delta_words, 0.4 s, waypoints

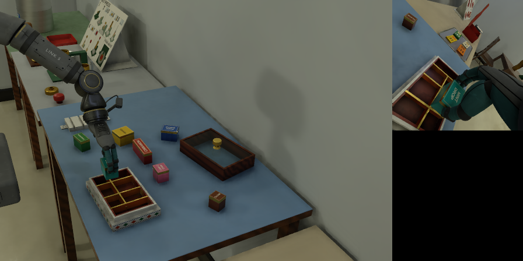R -211 662 960, 0 100 1, 42 1 -91, 47, tips 12 9 104, 21 69 105, 6 69 105. Base. Camera 771, 2 50 87, 100 -3 0

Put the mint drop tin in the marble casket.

R left 6 down 14 near 20 ccw 6 close 15t502514498i499493499m500493498 B500500500
